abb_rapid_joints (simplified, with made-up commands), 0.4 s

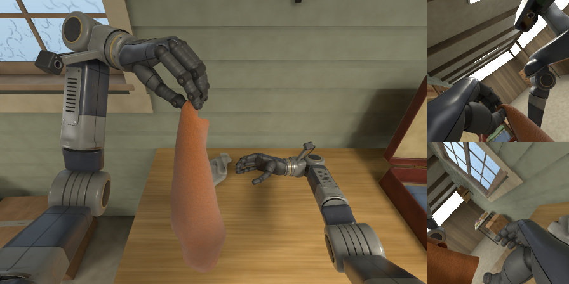R joints 20 53 -24 23 106 -102 -19, 545 -109 1031, -63 78 -4, 77 63 4, 59, tips 15 10 124, 21 84 126, 4 84 125, -13 85 121, -27 87 110. L joints 11 76 -14 71 124 -106 -36, 392 36 1372, -36 -62 -70, 35 61 -71, 0, tips 20 -46 121, 20 -62 126, 4 -54 123, -12 -53 122, -27 -55 109. Torso joints 656. Base. Head 0 40. Camera 120 0 1527, 76 0 -65, 0 -100 0
T_ROB_R: MoveAbsJ [19.7,53.4,-23.7,23.1,105.7,-101.8,-19.2], v10, fine, tool0;
T_ROB_R: g_MoveTo 58.8;
T_ROB_R: Set_thumb [14.6,10.1,124.4];
T_ROB_R: Set_index [21.4,83.9,125.6];
T_ROB_R: Set_middle [3.5,83.7,125.4];
T_ROB_R: Set_ring [-12.9,84.6,121.3];
T_ROB_R: Set_little [-27.2,87.1,109.6];
T_ROB_L: MoveAbsJ [10.9,75.8,-14.5,71.3,124.1,-106.2,-35.7], v10, fine, tool0;
T_ROB_L: g_MoveTo 0.0;
T_ROB_L: Set_thumb [20.4,-46.1,121.4];
T_ROB_L: Set_index [19.6,-62.1,125.8];
T_ROB_L: Set_middle [3.8,-54.4,123.4];
T_ROB_L: Set_ring [-12.3,-52.9,121.7];
T_ROB_L: Set_little [-27.0,-54.6,109.3];
Set_torso [656.0];
Set_base [0.0,0.0,0.0];
Set_head [0.1,40.1];

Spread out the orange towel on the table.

T_ROB_R: MoveAbsJ [17.2,57.8,-24.9,18.2,103.8,-104.0,-27.4], v50, fine, tool0;
T_ROB_R: g_MoveTo 58.9;
T_ROB_R: Set_thumb [14.7,9.9,124.3];
T_ROB_R: Set_index [21.4,82.9,125.6];
T_ROB_R: Set_middle [3.6,83.9,125.4];
T_ROB_R: Set_ring [-12.9,83.5,121.3];
T_ROB_R: Set_little [-27.2,86.1,109.6];
T_ROB_L: Set_thumb [18.3,-64.9,112.0];
T_ROB_L: Set_index [19.8,-43.0,118.7];
T_ROB_L: Set_middle [4.2,-50.1,121.4];
T_ROB_L: Set_ring [-12.3,-52.8,121.7];
T_ROB_L: Set_little [-27.0,-54.5,109.3];
